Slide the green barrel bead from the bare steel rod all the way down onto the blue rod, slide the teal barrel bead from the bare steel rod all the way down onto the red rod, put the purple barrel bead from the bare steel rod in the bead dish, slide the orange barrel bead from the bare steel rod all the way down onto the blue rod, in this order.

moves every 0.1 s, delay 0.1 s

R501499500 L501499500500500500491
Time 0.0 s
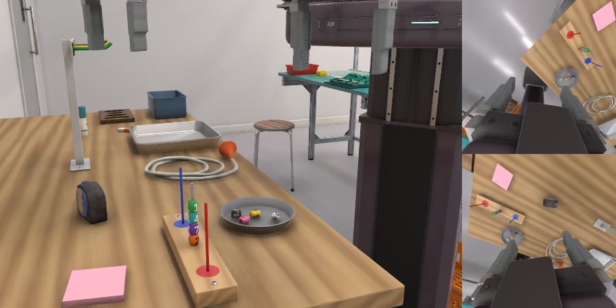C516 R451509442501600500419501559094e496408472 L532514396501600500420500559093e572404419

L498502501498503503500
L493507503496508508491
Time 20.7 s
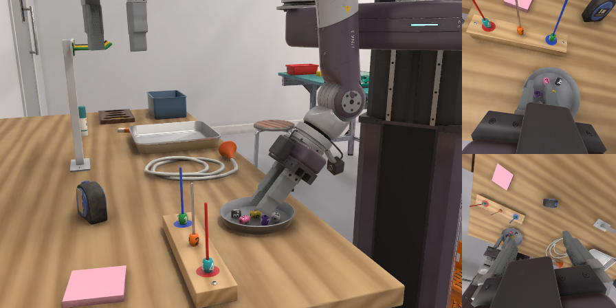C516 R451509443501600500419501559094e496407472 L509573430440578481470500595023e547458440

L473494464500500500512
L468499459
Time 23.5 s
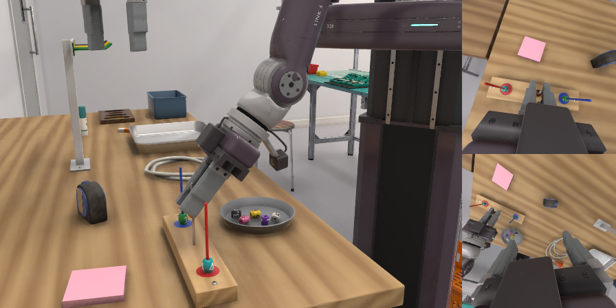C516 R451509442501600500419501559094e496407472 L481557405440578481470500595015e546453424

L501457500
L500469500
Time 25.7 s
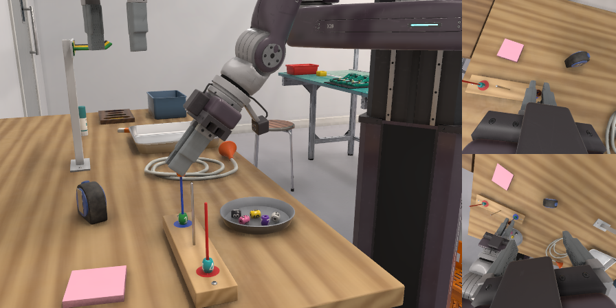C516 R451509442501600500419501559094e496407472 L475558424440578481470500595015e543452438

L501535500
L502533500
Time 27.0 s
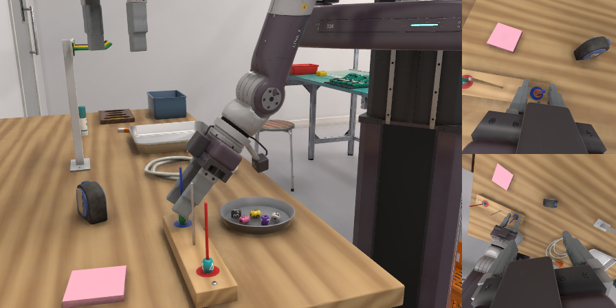C516 R451509442501600500419501559094e496407472 L475572424440578481470500595040e541465437

L515490505
L526480509
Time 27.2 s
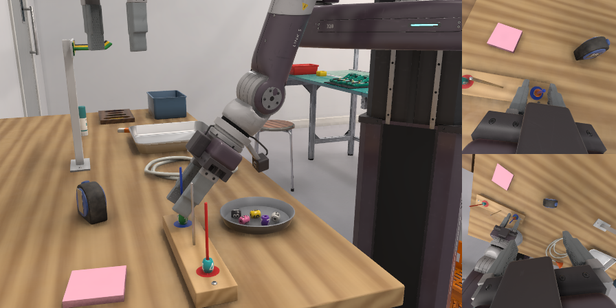C516 R451509442501600500419501559094e496407472 L476571425440578481470500595040e542463438

L534469511
L535459512500500500527
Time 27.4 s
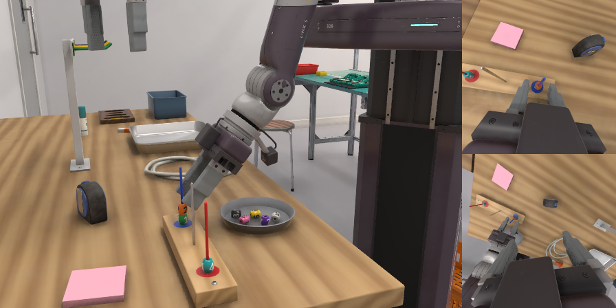C516 R451509442501600500419501559094e496407472 L484564427440578481470500595040e544454439

L530451510
L522454507500500499540
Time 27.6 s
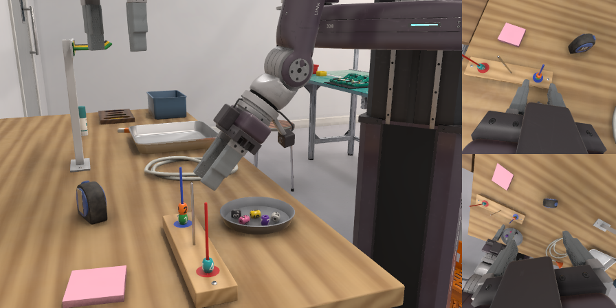C516 R451509442501600500419501559094e496407472 L490557429440577481470499595061e548443441

L515464505500500499527
L509477503
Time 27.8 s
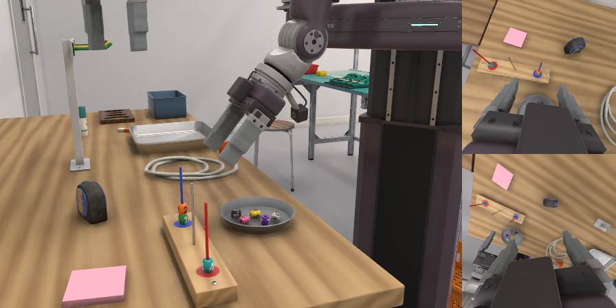C516 R451509442501600500419501559094e496407472 L494546430440578481470500595094e551435442

L505490501
hold
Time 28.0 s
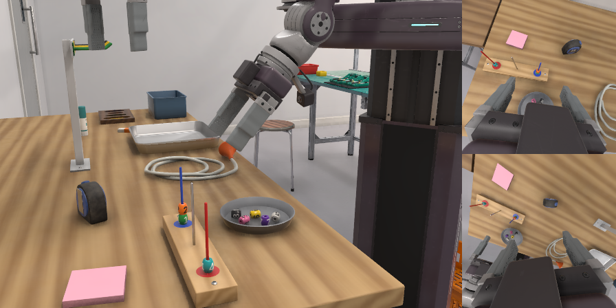C516 R451509442501600500419501559094e496408472 L495544431440578481470500595094e552433442

hold
hold
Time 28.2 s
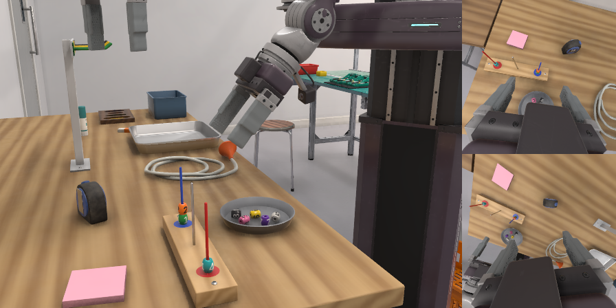C516 R451509442501600500419501559094e496407472 L495544430440578481470500595094e552433442

hold
hold
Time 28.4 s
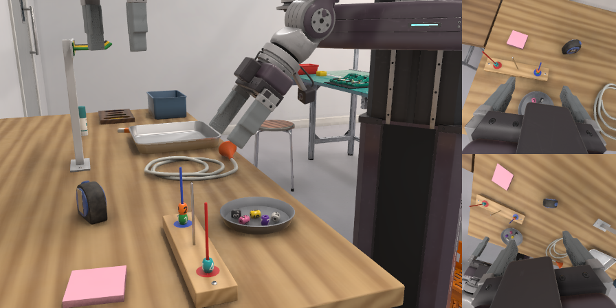C516 R451509442501600500419501559094e496407472 L495544431440578481470500595094e552433442

hold
hold
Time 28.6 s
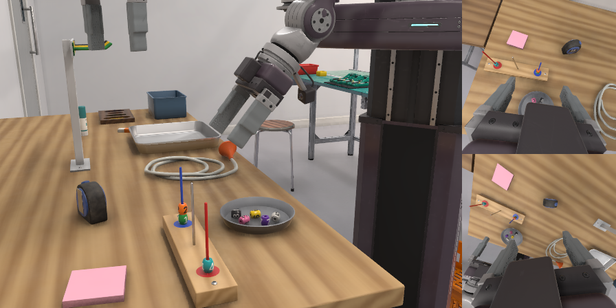C516 R451509442501600500419501559094e496407472 L495544431440578481470500595094e552433442

hold
hold
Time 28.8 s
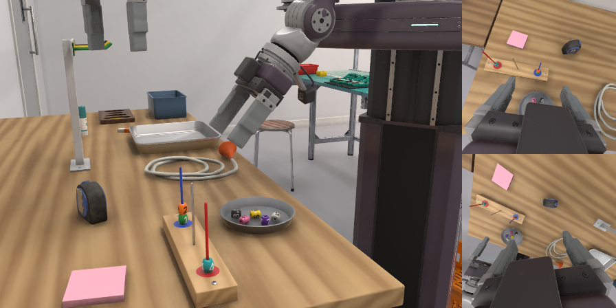C516 R451509442501600500419501559094e496407472 L495544431440578481470500595094e552433442

done
